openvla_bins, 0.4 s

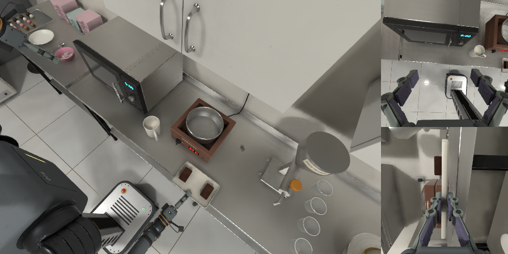R -14 346 893, 70 -59 40, -9 48 87, 10. L -520 -262 640, 22 13 97, 85 46 -26, 106. Camera 1860, 7 -46 -89

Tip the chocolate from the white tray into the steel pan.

126 126 126 127 126 127 0 128 128 128 128 128 128 255
